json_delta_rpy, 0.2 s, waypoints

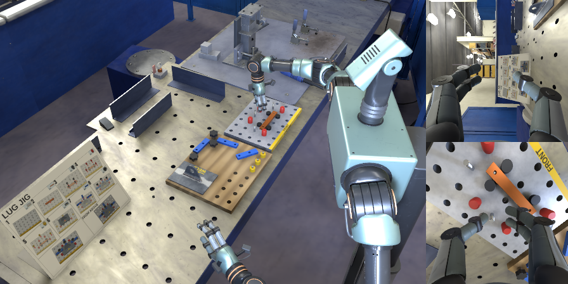R 350 -677 77, -10 3 -99, -36 93 7, 29, tips 0 -24 146, 12 22 146, -12 23 146. L 501 199 256, 65 -76 2, 5 2 -100, 55, tips 0 37 145, 12 -35 146, -12 -35 146. Base. Camera 364 915 1283, 10 -73 -67, -99 -11 -3

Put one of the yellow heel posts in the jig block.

{"right": {"position": {"x": -2.1, "y": 58.8, "z": 0.7}, "rotation": {"roll": -1.0, "pitch": 3.4, "yaw": 1.5}, "grip": 0.24, "thumb": {"thumb_x": 0.0, "thumb_y": -0.1, "thumb_z": 0.0}, "index": {"index_x": 0.0, "index_y": 0.1, "index_z": 0.0}, "middle": {"middle_x": 0.0, "middle_y": -0.2, "middle_z": 0.0}}, "left": {"position": {"x": 0.0, "y": 0.2, "z": 0.0}, "index": {"index_x": 0.0, "index_y": -0.4, "index_z": 0.0}, "middle": {"middle_x": 0.0, "middle_y": -0.3, "middle_z": 0.0}}, "base": {"forward": 0.1, "left": 0.0, "turn_left": 0.0}}
